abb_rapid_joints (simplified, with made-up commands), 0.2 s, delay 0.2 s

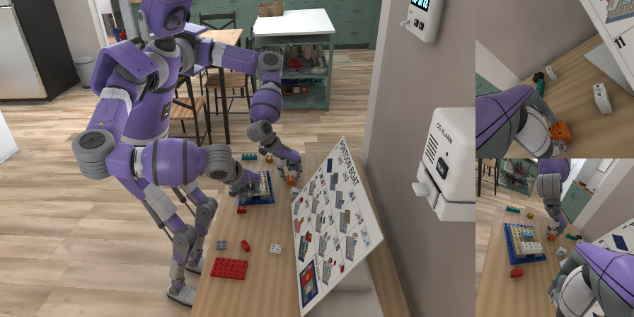R joints 80 70 -63 100 107 -60 -50, 455 -260 134, -7 3 -100, 35 94 0, 0, tips 21 44 80, 17 48 124, 6 43 74, -10 40 66. L joints 105 17 -117 96 38 -79 123, 512 40 22, 1 0 -100, -91 -41 0, 14, tips 15 -27 124, 16 -68 125, 6 -44 68, -10 -40 60. Torso joints 416. Base. Camera 789 -979 761, -37 77 -52, 92 39 -7
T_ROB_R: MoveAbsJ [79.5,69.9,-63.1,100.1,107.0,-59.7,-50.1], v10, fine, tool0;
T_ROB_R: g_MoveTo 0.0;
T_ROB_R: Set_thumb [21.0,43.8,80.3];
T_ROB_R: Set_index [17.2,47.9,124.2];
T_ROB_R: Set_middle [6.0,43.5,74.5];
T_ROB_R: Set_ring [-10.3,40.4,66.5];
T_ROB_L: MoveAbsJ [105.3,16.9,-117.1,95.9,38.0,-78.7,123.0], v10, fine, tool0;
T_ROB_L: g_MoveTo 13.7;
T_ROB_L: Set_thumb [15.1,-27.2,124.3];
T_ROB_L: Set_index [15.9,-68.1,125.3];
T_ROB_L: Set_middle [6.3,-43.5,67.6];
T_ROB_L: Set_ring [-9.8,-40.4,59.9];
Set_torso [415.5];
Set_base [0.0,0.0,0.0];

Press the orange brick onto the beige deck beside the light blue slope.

T_ROB_R: Set_thumb [21.0,44.7,81.1];
T_ROB_R: Set_index [16.9,48.6,125.0];
T_ROB_R: Set_middle [5.9,43.0,74.7];
T_ROB_R: Set_ring [-10.3,40.4,66.4];
T_ROB_L: MoveAbsJ [107.2,17.8,-115.6,98.9,39.6,-81.0,122.4], v100, fine, tool0;
T_ROB_L: g_MoveTo 0.4;
T_ROB_L: Set_thumb [17.0,-43.7,119.7];
T_ROB_L: Set_index [18.0,-50.7,120.3];
T_ROB_L: Set_middle [6.3,-43.6,63.1];
T_ROB_L: Set_ring [-9.8,-41.4,56.9];
Set_base [0.0,0.1,0.0];
